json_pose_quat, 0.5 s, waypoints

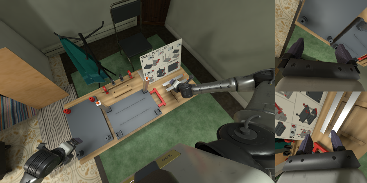R 364 -452 175, 61 -26 -75, -72 -56 -40, 55. L 286 340 265, 8 -2 -100, 47 -88 6, 94. Base. Head -29 69. Camera 209 -27 870, 32 -17 -93, -48 -88 0
{"right": {"position": [0.364, -0.452, 0.175], "rotation": [0.043, -0.810, 0.466, -0.353], "gripper": 0.055}, "left": {"position": [0.286, 0.340, 0.265], "rotation": [0.021, 0.969, 0.243, 0.036], "gripper": 0.094}, "base": [0.000, 0.000, 0.000], "head": [-0.498, 1.200]}

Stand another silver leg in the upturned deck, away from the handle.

{"right": {"position": [0.371, -0.546, 0.133], "rotation": [0.053, -0.776, 0.619, -0.109]}, "left": {"position": [0.287, 0.340, 0.265]}}
